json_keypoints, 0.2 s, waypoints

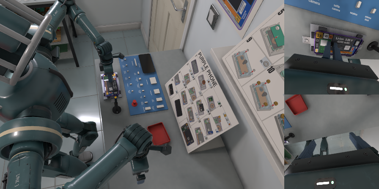R 358 -320 281, 0 0 -100, 0 -100 0, 110. L 330 258 28, 2 -18 -98, -1 -98 18, 9. Base. Camera 302 -531 1004, 16 55 -82, 97 -22 4
{"right": {"points": [358.4, -319.8, 401.4, 358.4, -254.7, 281.5, 358.4, -384.7, 281.3]}, "left": {"points": [327.4, 279.8, 145.8, 330.2, 243.6, 30.6, 330.6, 272.0, 25.3]}, "base": [0.0, 0.0, 0.000]}

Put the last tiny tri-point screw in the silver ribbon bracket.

{"right": {"points": [358.4, -319.7, 401.4, 358.4, -254.6, 281.5, 358.5, -384.6, 281.3]}, "left": {"points": [327.4, 279.8, 144.9, 330.2, 245.1, 29.3, 330.6, 270.5, 24.6]}, "base": [0.1, 0.0, 0.000]}
